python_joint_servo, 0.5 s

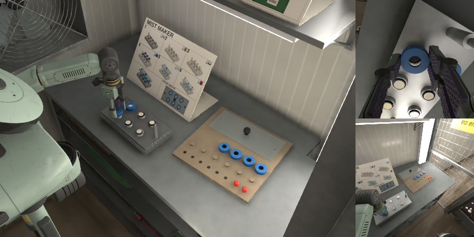R joints -91 109 73 116 65 96 -146, 581 191 79, 0 0 -100, 89 45 0, 42. Torso joints 576. Camera 33 -721 1074, 49 50 -71, 71 -70 0
arm.servo_j([-1.584, 1.902, 1.274, 2.021, 1.140, 1.681, -2.548])
arm.gripper.move(0.042)
torso.move(0.576)

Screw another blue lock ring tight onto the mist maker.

arm.servo_j([-1.583, 1.899, 1.283, 2.031, 1.148, 1.672, -2.554])
arm.gripper.move(0.037)
